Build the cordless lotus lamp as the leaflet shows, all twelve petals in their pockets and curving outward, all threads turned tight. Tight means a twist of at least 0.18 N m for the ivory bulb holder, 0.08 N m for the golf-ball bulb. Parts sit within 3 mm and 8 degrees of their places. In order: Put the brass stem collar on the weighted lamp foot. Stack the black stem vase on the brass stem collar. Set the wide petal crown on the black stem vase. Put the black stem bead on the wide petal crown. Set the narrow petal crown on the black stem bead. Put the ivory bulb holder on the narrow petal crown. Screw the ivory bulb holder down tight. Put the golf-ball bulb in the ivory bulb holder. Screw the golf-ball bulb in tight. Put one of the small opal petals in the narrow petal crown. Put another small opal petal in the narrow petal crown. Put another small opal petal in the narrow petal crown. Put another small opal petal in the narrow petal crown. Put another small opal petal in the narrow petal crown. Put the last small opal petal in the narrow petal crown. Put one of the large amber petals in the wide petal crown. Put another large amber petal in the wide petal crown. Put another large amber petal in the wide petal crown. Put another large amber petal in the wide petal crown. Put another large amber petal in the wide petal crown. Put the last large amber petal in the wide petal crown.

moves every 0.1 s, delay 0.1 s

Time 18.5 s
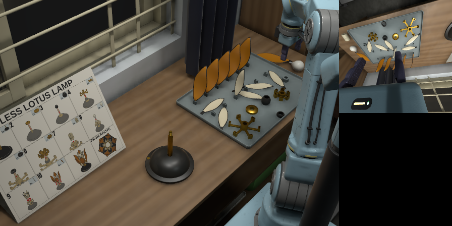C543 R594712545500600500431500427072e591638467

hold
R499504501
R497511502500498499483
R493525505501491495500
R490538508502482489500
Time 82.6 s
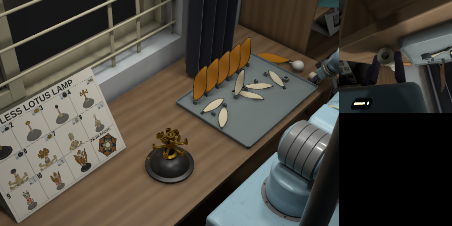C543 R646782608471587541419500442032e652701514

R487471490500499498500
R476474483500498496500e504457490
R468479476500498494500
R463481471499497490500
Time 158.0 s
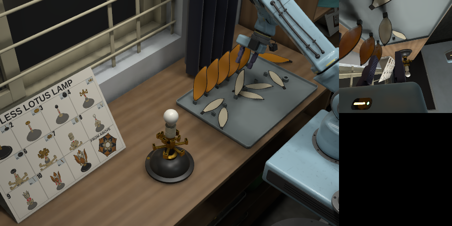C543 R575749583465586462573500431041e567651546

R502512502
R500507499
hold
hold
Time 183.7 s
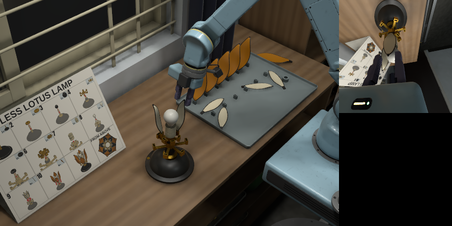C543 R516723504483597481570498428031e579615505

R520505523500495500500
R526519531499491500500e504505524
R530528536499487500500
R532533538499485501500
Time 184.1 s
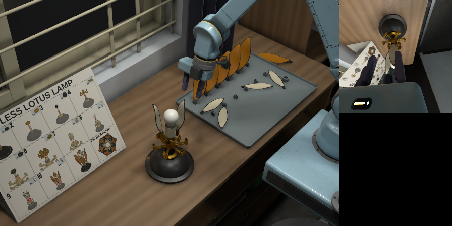C543 R526727516485597478577498437043e584614511

R532535537498485501500
R531535535498486501500
R531536535498486502500
R531537535498486502500
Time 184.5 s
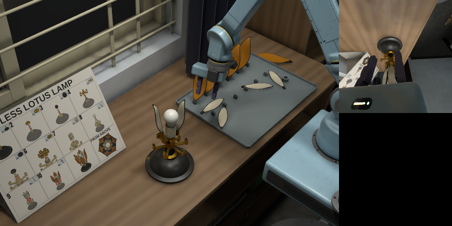C543 R540742532489596473590497456043e585622531

R530538535498486502500
R528539532498486502500
R526539530499488502500
R520536522499492501500e503530527
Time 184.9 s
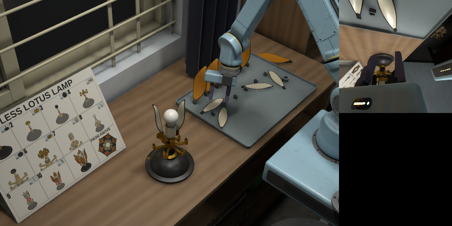C543 R553759547493594468597499476043e590636551

R512531514500496501500
R505523507500498500500
R502514502
R500507499
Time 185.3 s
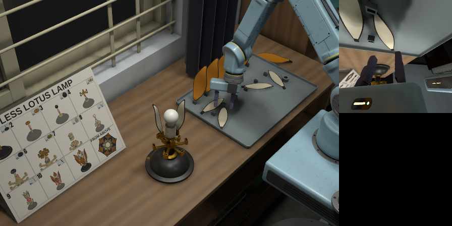C543 R557771552494594466598500482043e590647561

hold
hold
hold
hold
R500492502498500501494
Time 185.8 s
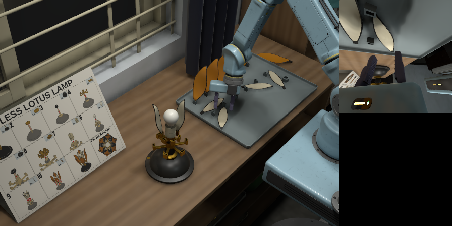C543 R557772552494594466598500482043e590649562

R501486506496500501500
R503485513494501501500
R503491518492501502500
R503502519491500502500
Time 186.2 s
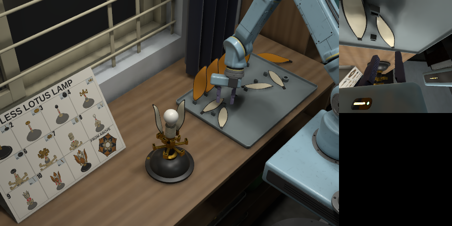C543 R558767556492591460598500482037e595647563

R503512516493500501500
R501515509496500500500
R500513503
R500508500
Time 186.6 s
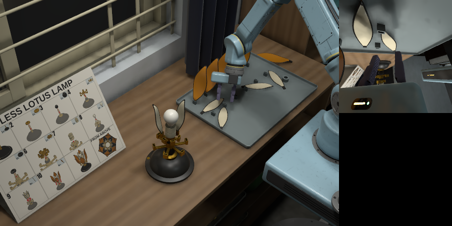C543 R559772561491587452598500482037e600655570

hold
hold
hold
hold
R500503499
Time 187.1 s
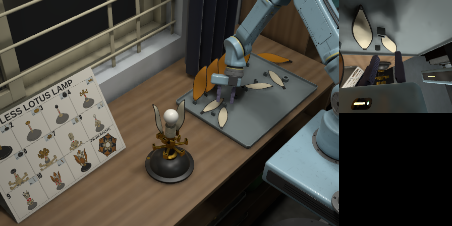C543 R559773561491587452598500482037e599657571

R499508497
R499514495499500500500
R499517494
R499516494
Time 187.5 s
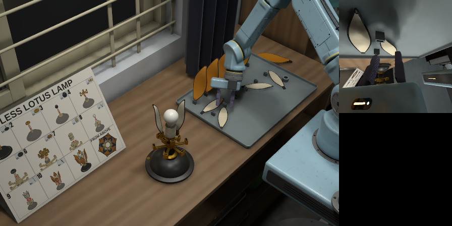C543 R559778560491587452598500482037e599660572

R498513494
R499509496
R500506498
hold
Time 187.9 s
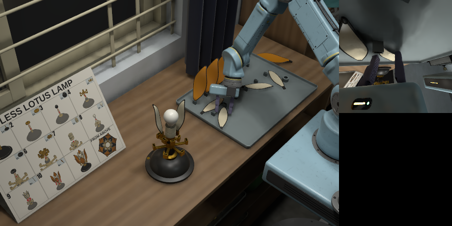C543 R558783558491587452598500482037e597665573

hold
R499500500500500501497
hold
hold
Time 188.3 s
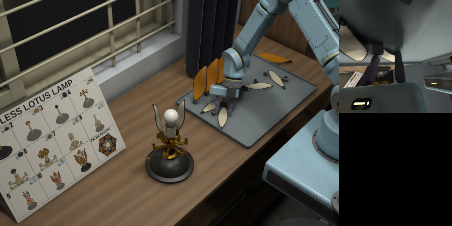C543 R558783558491587451598500482034e597665573

R500500500500500500466
R499500500
hold
hold
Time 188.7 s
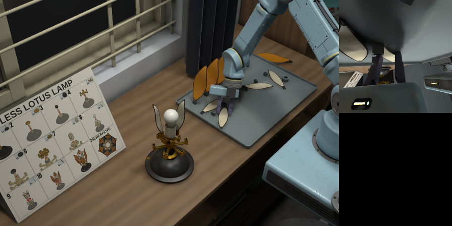C543 R558783558491587451598500482029e597665574

hold
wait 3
R500493500
R500485501502500498500
R502481503510503490500
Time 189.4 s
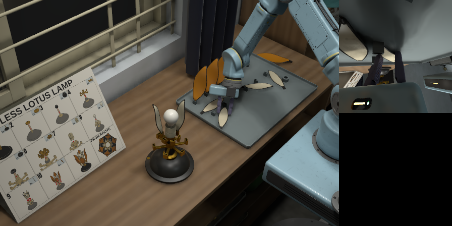C543 R558782558491587451598500482028e597664573

R505480505519506483500
R505480505524508481500e452459449
R505481506526508482500e454468447
R506483507526508483500e454476444
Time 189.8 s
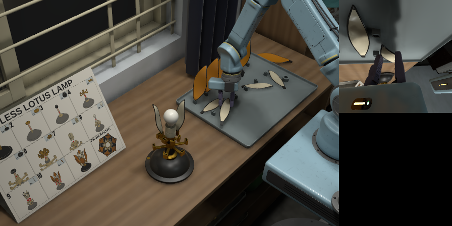C543 R559773559507596474595486472028e583649558

R505483506526508485500e455484443
R505483507526507486500e457490443
R505483507526507487500e460497443
R505482507528507488500e462503441
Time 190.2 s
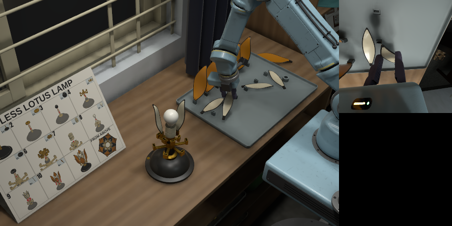C543 R562766562528596510586480454028e564641534

R505481506529507489500e465508443
R505481506529506491500e468513446
R504482506526504492500
R504486505521503494500
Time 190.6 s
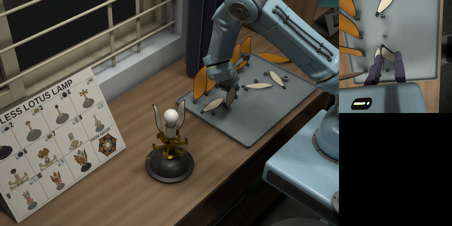C543 R564757565544579543578491438028e550643510

R503494504514502496500
R502502503507501498500
R501508502503500499500
R501509500
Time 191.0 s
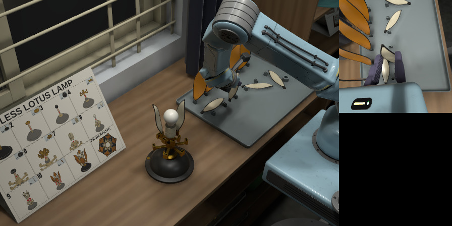C543 R565754567550565558575500434028e543650497

hold
hold
hold
hold
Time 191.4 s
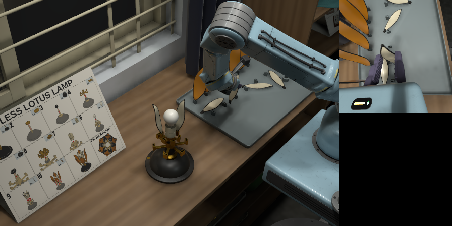C543 R565756567550564558576501435028e541653496

hold
R495500503500500499500
R491501505500500498500
R489502506500501497500
R489501506500500497500
